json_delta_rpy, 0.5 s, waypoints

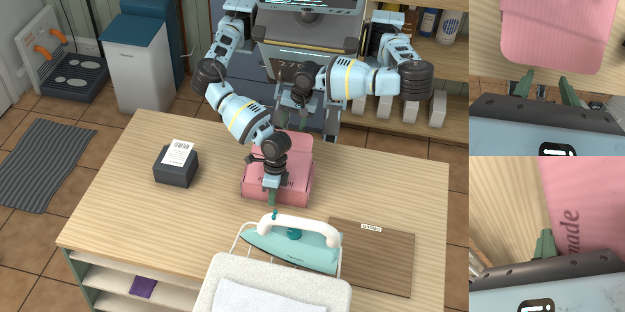R 617 -4 36, 25 1 -97, -97 -3 -25, 0. L 379 6 147, 6 -17 -98, 4 -98 17, 50. Base. Camera 1638 224 1363, -65 -22 -73, -28 96 -4

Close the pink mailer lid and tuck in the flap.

{"right": {"position": {"x": 0.4, "y": 0.3, "z": -3.1}, "rotation": {"roll": 0.0, "pitch": -0.6, "yaw": 0.2}}, "left": {"position": {"x": 1.6, "y": 1.9, "z": -0.2}, "rotation": {"roll": -0.1, "pitch": 0.0, "yaw": 0.0}}, "base": {"forward": -0.4, "left": 0.0, "turn_left": 0.0}}
